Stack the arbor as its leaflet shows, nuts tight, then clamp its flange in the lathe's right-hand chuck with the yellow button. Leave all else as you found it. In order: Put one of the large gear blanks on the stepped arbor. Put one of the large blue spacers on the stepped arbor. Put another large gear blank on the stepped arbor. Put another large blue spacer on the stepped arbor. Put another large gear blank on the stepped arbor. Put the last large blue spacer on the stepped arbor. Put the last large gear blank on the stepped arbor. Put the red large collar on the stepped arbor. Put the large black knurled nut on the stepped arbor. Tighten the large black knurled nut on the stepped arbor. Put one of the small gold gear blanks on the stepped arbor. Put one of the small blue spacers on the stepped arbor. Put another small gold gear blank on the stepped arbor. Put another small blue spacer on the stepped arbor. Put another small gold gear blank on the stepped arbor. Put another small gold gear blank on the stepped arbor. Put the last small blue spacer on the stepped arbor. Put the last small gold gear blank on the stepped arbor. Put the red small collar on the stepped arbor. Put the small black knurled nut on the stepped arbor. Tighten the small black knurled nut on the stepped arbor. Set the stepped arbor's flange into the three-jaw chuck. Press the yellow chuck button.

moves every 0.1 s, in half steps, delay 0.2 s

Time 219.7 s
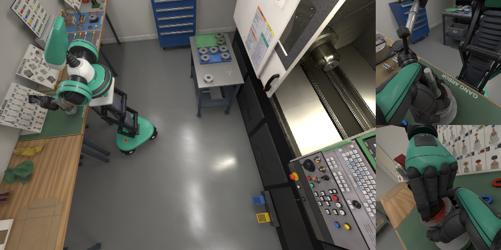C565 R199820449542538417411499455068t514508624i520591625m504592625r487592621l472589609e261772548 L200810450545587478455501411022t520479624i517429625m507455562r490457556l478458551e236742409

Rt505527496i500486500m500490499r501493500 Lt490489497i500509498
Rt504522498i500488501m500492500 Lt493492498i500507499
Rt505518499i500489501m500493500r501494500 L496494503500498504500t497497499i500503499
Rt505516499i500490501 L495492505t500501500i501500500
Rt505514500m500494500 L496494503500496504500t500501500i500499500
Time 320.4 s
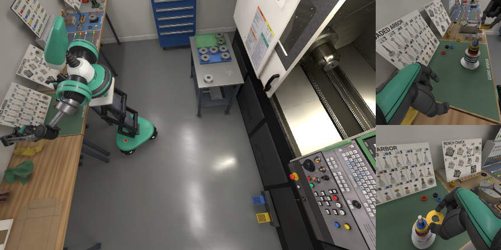C565 R204780461469587461422500563017t515523624i516566626m507545563r490543556l478542551e252770542 L184790375537587533567500426035t515487625i515419625m507456574r490459566l479461560e262734345

R479502471
R473504460500504500500
R471506460500506500500
R481510471
R492518487
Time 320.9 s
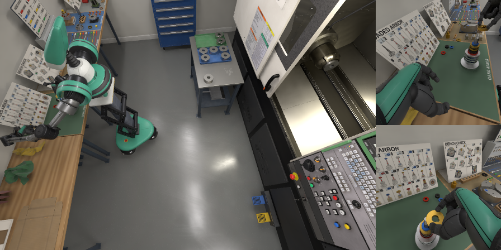C565 R202780457468587462423500564017t515523624i516566626m507545563r490543556l478542551e250772536 L184790375537587533567500426035t515487625i515419625m507456574r490459566l479461560e262734345

R498524498
R500528502e505500509
R502526502
R502522500
R500514500
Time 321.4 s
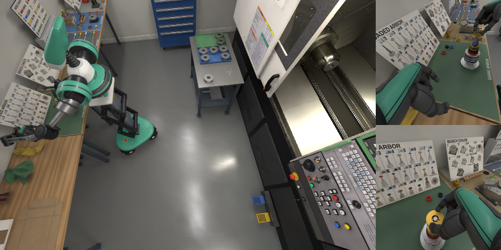C565 R198785452467587463425500566017t515523624i516566626m507545563r490543556l478542551e249773532 L184790375537587533567500426035t515487625i515419625m507456574r490459566l479461560e262734345

hold
hold
hold
R502500500
R500504500
R500508500
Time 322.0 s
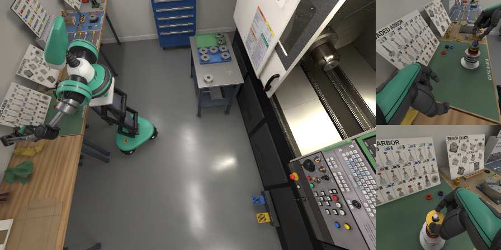C565 R198789453467587463425500566017t515523624i516566626m507545563r490543556l478542551e250773533 L184790375537587533567500426035t515487625i515419625m507456574r490459566l479461560e262734345

R500510500
R502510500
R502510500
R502510500
R500510500
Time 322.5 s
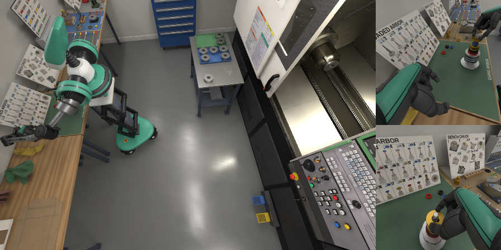C565 R198791452467587463425500566017t515523624i516566626m507545563r490543556l478542551e251773533 L184790375537587533567500426035t515487625i515419625m507456574r490459566l479461560e262734345

R500510500
R502510500
R502510500
R502510500
R502510500
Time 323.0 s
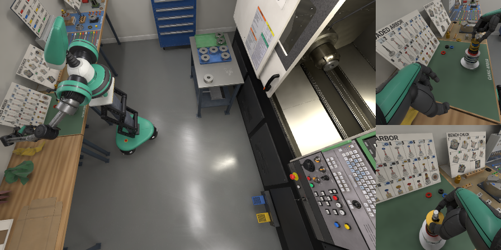C565 R198794452467587463425500566017t515523624i516566626m507545563r490543556l478542551e252774534 L184790375537587533567500426035t515487625i515419625m507456574r490459566l479461560e262734345

R502510500498500500500
R500510500
R502508500
R502510500
R500498500
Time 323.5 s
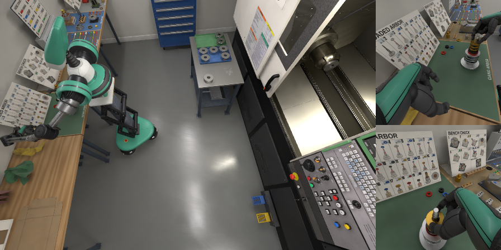C565 R198796453466586462425500566017t516523624i516566626m507545563r490543556l478542551e253774534 L184790375537587533567500426035t515487625i515419625m507456574r490459566l479461560e262734345

hold
hold
hold
hold
hold
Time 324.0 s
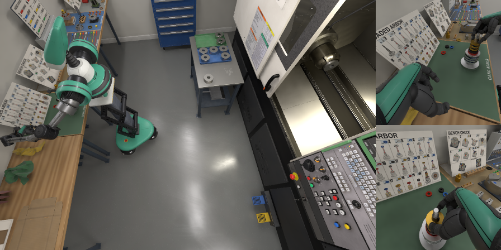C565 R198796453467586462425500566017t516523624i516566626m507545563r490543556l478542551e253774534 L184790375537587533567500426035t515487625i515419625m507456574r490459566l479461560e262734345

R500500500
Rt501517496i502484495m500500502r500500501l501499501
Rt500507498i500496498m500499506r500500504l501498505
Rt499499500i499505500m500499510r500499506l501497507
Rt499497500i499507500r500498508l500499504
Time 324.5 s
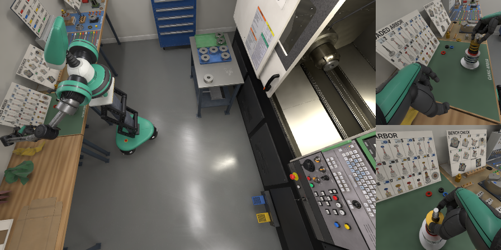C565 R198796453467586462425500566017t516523624i516566626m507545563r490543556l478542551e253774534 L184790375537587533567500426035t515487625i515419625m507456574r490459566l479461560e262734345

Rt499496500i499507500m500498504
Ri500506500m500500502l500500502
Ri500502500m500500502r500500502l501499503
Ri500499500r500500501
hold
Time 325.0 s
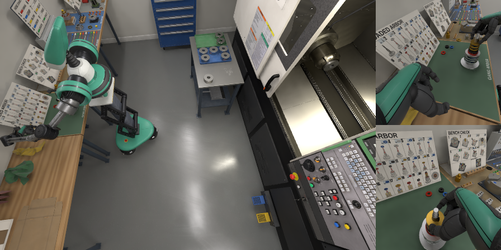C565 R198796453467586462425500566023t515521624i515574625m507543572r490541565l478540557e253774534 L184790375537587533567500426035t515487625i515419625m507456574r490459566l479461560e262734345

R502498500i500499500
R504486502
R505472507
R514460520
R522456531
R513468540
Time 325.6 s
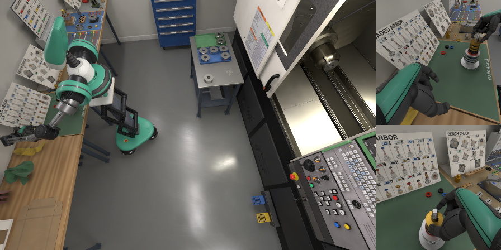C565 R199794453467586462425500566024t515520624i515573625m507543574r490541566l479539559e253774534 L184790375537587533567500426035t515487625i515419625m507456574r490459566l479461560e262734345

R495490542
R466518544e505482541
R444538547502502498500e505478543
R429552554e505478543
R423556555e507478539
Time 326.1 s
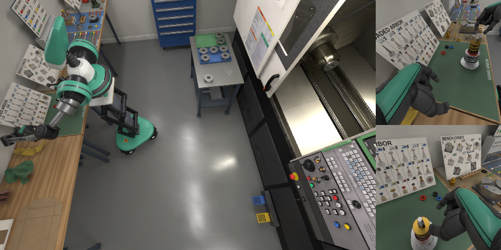C565 R199789463467586462425500566024t515520624i515573625m507543574r490541566l479539559e255771543 L184790375537587533567500426035t515487625i515419625m507456574r490459566l479461560e262734345

R421564555e506484529
R421566551e502488518
R426574545500502502500e499496506
R427578539e495502493
R432578532500502500500e490506483
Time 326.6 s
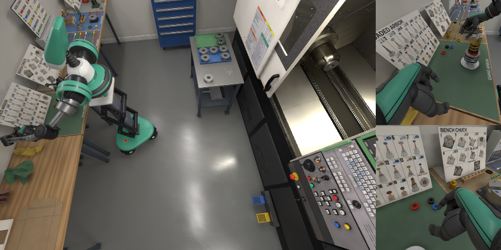C565 R179804476468587463425501567024t515520624i515573625m507543574r490541566l479539559e256767551 L184790375537587533567500426035t515487625i515419625m507456574r490459566l479461560e262734345

R438576525e487508476
R454562516
R468544510
R483522504
R494508501
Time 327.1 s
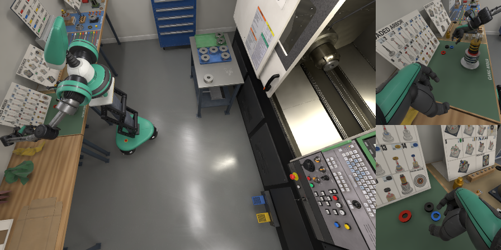C565 R163821484467587463426501568024t515520624i515573625m507543574r490541566l479539559e253768547 L184790375537587533567500426035t515487625i515419625m507456574r490459566l479461560e262734345

hold
hold
R498510504t500501500i500498500
R493520509t501506499i501494499m500500499r500500499l500500499
R488532513500502502500t500502500i500498500m499500500r500499500l501500500
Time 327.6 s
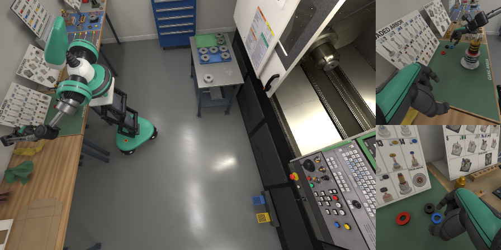C565 R160826484467587463426500568024t515520624i515573625m507543574r490541566l479539559e253769546 L184790375537587533567500426035t515487625i515419625m507456574r490459566l479461560e262734345

R488538515t500500501i500501500l500500501
R493536509t500497501l500500501
R500526504
R502514500r500501500
hold
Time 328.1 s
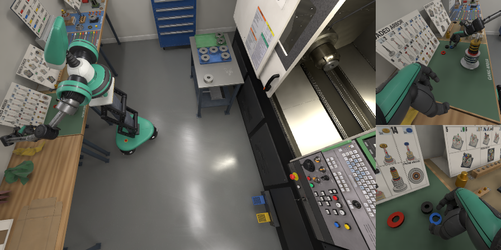C565 R157833487466587464427500568021t515521625i515572625m506543574r490540566l479539560e253770543 L184790375537587533567500426035t515487625i515419625m507456574r490459566l479461560e262734345

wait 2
Rt500506500i500496500
hold
Rt500506500i500496500
Rt500505500i500496500
Rt500505500i500496500
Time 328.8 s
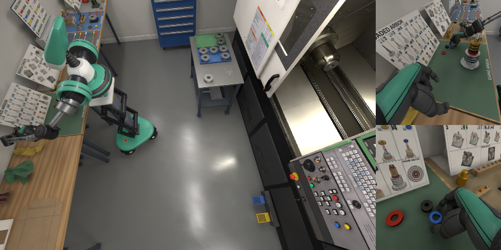C565 R157835487466587464427500568017t515524625i516570625m506543574r490540566l478539560e253771543 L184790375537587533567500426035t515487625i515419625m507456574r490459566l479461560e262734345

Rt500505500i500496500
Rt500501500i500499500
Rt500508498i500493498m500500499r500500499l500500499
Rt500510497i501490497m501500497r500500497l501500497
hold
Rm500500497r500500497l501501497
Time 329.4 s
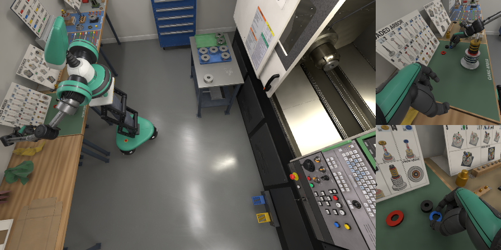C565 R157835487466587464427500568009t516530625i516566625m506543574r490540566l478539560e253771543 L184790375537587533567500426035t515487625i515419625m507456574r490459566l479461560e262734345

Rm500500497r500500497l501501497
Rm500500497
R500492500t500508498i501492498m500500497r500500497l500500498
R500478500t500510497i501490498m500500497r500500497l500500498
R506466501t500508498i500492498m500500497l500500498
R516462502500498500500t500507498i500493498m500500497r500501497l500501498e503486527
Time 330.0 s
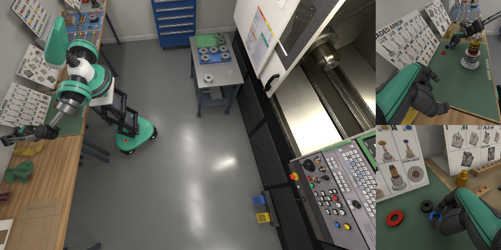C565 R157835487466587464427500568005t516533624i516563625m507543569r490540561l479540555e253771543 L184790375537587533567500426035t515487625i515419625m507456574r490459566l479461560e262734345

R526472503m500500497l500501498e509488527
R530488504i501492498m500501498e513492522
R526504501t501510497i502490497r500501499l500501499
R514514500t500507498i501493498m500501499l500501499
R504522500m500501499r500501499
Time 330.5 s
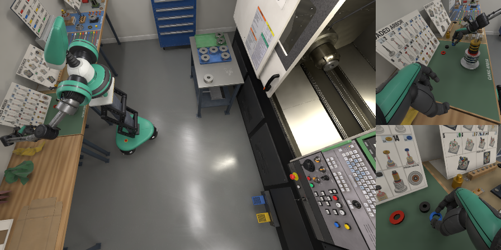C565 R161828488466587463426500568005t515533624i515563625m507543564r490541557l478541552e255768548 L184790375537587533567500426035t515487625i515419625m507456574r490459566l479461560e262734345

R500528500r499501499
R500526500t501507498
R502524498
R500516500
hold
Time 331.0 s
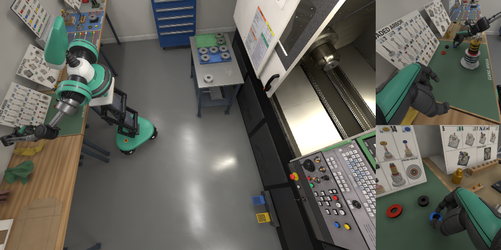C565 R164833488466587463426500568006t515533624i515563625m507545562r490542556l478542551e257770547 L184790375537587533567500426035t515487625i515419625m507456574r490459566l479461560e262734345

Rt500509497i501492497r500501500
Rt501511497i502490497
Rt501513496i502488496
R500500500t501514495i502487496
hold
R498500500
hold
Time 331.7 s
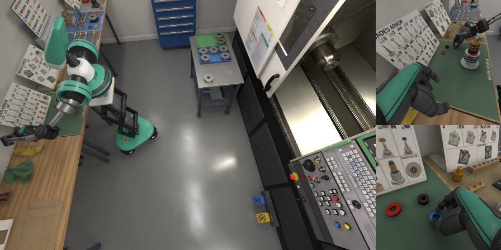C565 R164835488466587463426500568006t516533624i516563625m507545562r490543556l478542551e257770546 L184790375537587533567500426035t515487625i515419625m507456574r490459566l479461560e262734345

R500500500
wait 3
Rt501513496
Rt500507498i501493498m500499503r500499502l501499502
Rt500495500i500503500m500499504r500498506l500499504
Rt499488501i499509501m500499510r500498508l501497508
Rt499487501i499511501m500499506r500498507
Rt499488501r500499505
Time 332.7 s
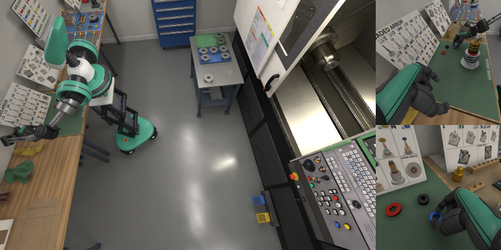C565 R164835488466587463426500568007t516532624i516564625m507544565r490541560l478541554e257770546 L184790375537587533567500426035t515487625i515419625m507456574r490459566l479461560e262734345

Rt500496500i500503500m500500502r500500502l500500502
Rm499500503r500500501
Ri500499500
Rt500501500
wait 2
R500496500
R500484500
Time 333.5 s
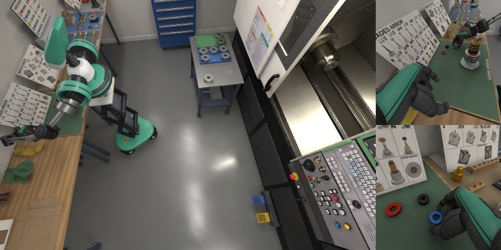C565 R164835488466587463426500568023t515520624i515573626m506543573r490540566l478539560e257770546 L184790375537587533567500426035t515487625i515419625m507456574r490459566l479461560e262734345

R500470502500498500500
R500460502500490500500
R501462504500482500500
R501474504500468500500
R501490504498456500500
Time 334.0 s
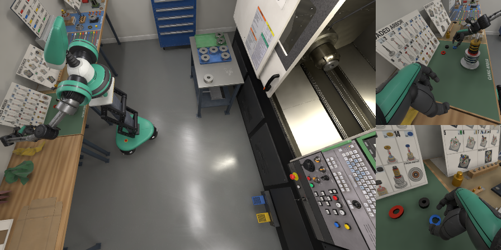C565 R164830488467587463425500566023t515521625i515573626m506543573r490540566l478539560e257769549 L184790375537587533567500426035t515487625i515419625m507456574r490459566l479461560e262734345

R501496504498446500500
R501498504500440500500
R501496504500436500500
R501498504498438500500e458432527
R500496504498448500500
